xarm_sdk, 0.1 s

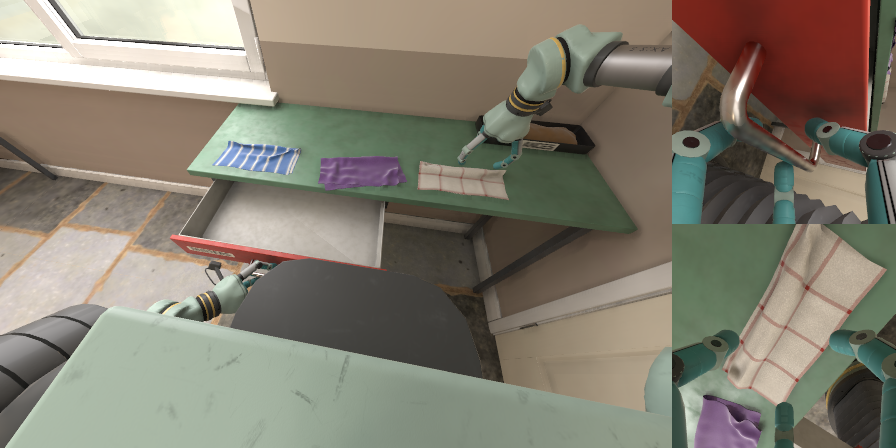R 639 -280 850, 21 -1 -98, -98 0 -21, 84, tips 0 -49 147, 43 25 147, -43 25 147. L 281 222 654, 69 -54 -48, 57 0 82, 41, tips 0 28 147, 25 -14 146, -25 -14 147. Base. Head 10 56. Camera 94 13 1243, 55 10 -83, 17 -98 0
right.set_servo_cartesian([638.8, -280.5, 849.8, -167.9, -0.4, -90.0])
right.set_gripper_position(500)
right.move_thumb(0.0, -49.5, 147.1)
right.move_index(43.2, 25.1, 146.7)
right.move_middle(-42.9, 25.2, 146.7)
left.set_servo_cartesian([281.3, 222.1, 654.2, 120.4, 18.2, 62.2])
left.set_gripper_position(246)
left.move_thumb(0.0, 28.4, 147.0)
left.move_index(25.1, -14.2, 146.4)
left.move_middle(-24.6, -14.2, 146.6)
base.move(0.0, 0.0, 0.0)
head.move(10.0, 56.0)

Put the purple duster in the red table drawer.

right.set_servo_cartesian([638.9, -280.3, 849.9, -168.0, -0.4, -90.0])
right.set_gripper_position(503)
right.move_thumb(0.0, -49.7, 147.1)
right.move_index(43.5, 25.4, 146.7)
right.move_middle(-43.2, 25.5, 146.7)
left.set_servo_cartesian([274.9, 228.2, 658.0, 120.4, 18.2, 62.2])
left.set_gripper_position(244)
left.move_thumb(0.0, 28.2, 146.8)
left.move_index(24.9, -14.3, 146.4)
left.move_middle(-24.5, -14.0, 146.7)
base.move(-0.2, 0.0, 0.0)
